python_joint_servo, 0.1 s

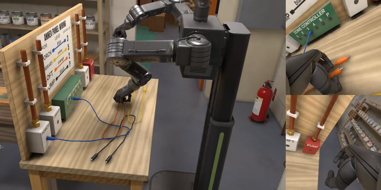R joints 133 78 -131 130 -120 74 -92, 463 -328 243, 6 10 -99, 86 -50 0, 12, tips 14 22 90, 14 57 92, 5 36 62, -8 33 56, -18 33 50. L joints 88 -2 -131 110 -138 80 -27, 395 -33 6, 4 -12 -99, -95 -33 0, 13, tips 14 -21 90, 14 -57 91, 5 -37 63, -9 -33 55, -18 -32 50. Torso joints 793. Base. Camera 197 1214 735, 6 -88 -47, -99 -10 4
right.servo_j([2.318, 1.362, -2.288, 2.272, -2.090, 1.296, -1.607])
right.gripper.move(0.012)
right.move_thumb(0.014, 0.022, 0.090)
right.move_index(0.014, 0.057, 0.092)
right.move_middle(0.005, 0.036, 0.062)
right.move_ring(-0.008, 0.033, 0.056)
right.move_little(-0.018, 0.033, 0.050)
left.servo_j([1.541, -0.029, -2.292, 1.926, -2.410, 1.394, -0.473])
left.gripper.move(0.013)
left.move_thumb(0.014, -0.021, 0.090)
left.move_index(0.014, -0.057, 0.091)
left.move_middle(0.005, -0.037, 0.063)
left.move_ring(-0.009, -0.033, 0.055)
left.move_little(-0.018, -0.032, 0.050)
torso.move(0.793)
base.move(0.000, 0.000, 0.000)

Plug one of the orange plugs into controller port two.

right.move_index(0.014, 0.058, 0.092)
left.servo_j([1.527, -0.032, -2.298, 1.912, -2.421, 1.388, -0.472])
left.move_index(0.015, -0.057, 0.091)
left.move_middle(0.006, -0.036, 0.062)
left.move_ring(-0.009, -0.034, 0.055)
left.move_little(-0.018, -0.032, 0.049)
